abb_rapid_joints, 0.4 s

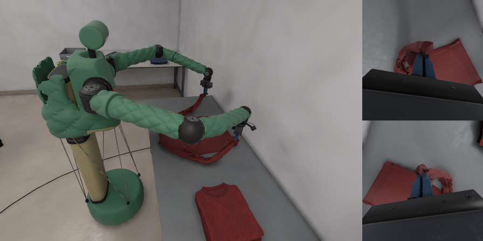R joints 93 42 -106 79 95 -76 -109, 926 -326 1011, 0 0 -100, -59 -81 0, 3. L joints 94 43 -107 79 95 -76 -109, 926 337 1013, 0 0 -100, 58 -81 0, 4. Torso joints 779. Base. Camera 318 -1151 1814, 21 79 -58, 98 -21 5
T_ROB_R: MoveAbsJ [92.8,42.2,-105.6,78.6,94.6,-76.4,-108.7], vmax, fine, tool0;
T_ROB_R: g_MoveTo 3.5;
T_ROB_L: MoveAbsJ [93.7,42.8,-106.9,78.6,95.1,-75.9,-109.3], vmax, fine, tool0;
T_ROB_L: g_MoveTo 3.7;
Set_torso [778.8];
Set_base [0.0,0.0,0.0];

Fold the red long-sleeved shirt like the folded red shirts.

T_ROB_R: MoveAbsJ [92.7,35.2,-106.4,75.9,95.5,-75.4,-88.2], vmax, fine, tool0;
T_ROB_R: g_MoveTo 3.0;
T_ROB_L: MoveAbsJ [93.5,35.8,-107.6,75.8,96.3,-74.8,-89.1], vmax, fine, tool0;
T_ROB_L: g_MoveTo 2.1;
Set_base [0.2,0.0,0.0];
